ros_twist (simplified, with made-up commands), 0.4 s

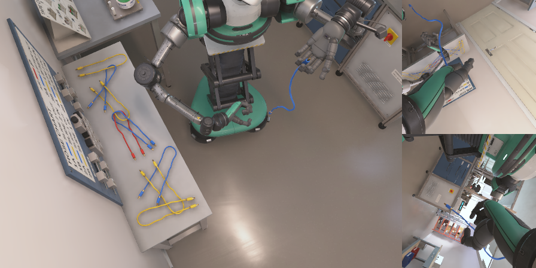R 455 -43 1004, 36 89 -29, -93 38 -1, 14, tips 17 26 107, 17 68 108, 6 43 74, -10 40 66, -22 39 60. L 513 44 1463, 47 -83 30, -15 27 95, 0, tips 64 -96 80, 23 -81 105, 5 -84 110, -13 -79 106, -32 -69 92. Base. Camera 947 -355 2209, -36 6 -93, 23 97 -2

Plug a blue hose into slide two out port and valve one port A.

right_twist: {linear: {x: 0.000, y: 0.000, z: 0.000}, angular: {x: 0.00, y: 0.00, z: 0.00}}
right_gripper: {position: 0.014}
right_thumb: {thumb_x: 0.000, thumb_y: 0.000, thumb_z: 0.000}
right_index: {index_x: 0.000, index_y: 0.000, index_z: 0.000}
right_middle: {middle_x: 0.000, middle_y: 0.000, middle_z: 0.000}
right_ring: {ring_x: 0.000, ring_y: 0.000, ring_z: 0.000}
right_little: {little_x: 0.000, little_y: 0.000, little_z: 0.000}
left_twist: {linear: {x: 0.000, y: 0.000, z: 0.000}, angular: {x: 0.00, y: 0.00, z: 0.00}}
left_gripper: {position: 0.000}
left_thumb: {thumb_x: 0.000, thumb_y: 0.000, thumb_z: 0.000}
left_index: {index_x: 0.000, index_y: 0.000, index_z: 0.000}
left_middle: {middle_x: 0.001, middle_y: 0.000, middle_z: 0.003}
left_ring: {ring_x: -0.003, ring_y: -0.001, ring_z: 0.000}
left_little: {little_x: 0.000, little_y: 0.000, little_z: 0.000}
cmd_vel: {linear: {x: 0.012, y: 0.003}, angular: {z: -0.090}}
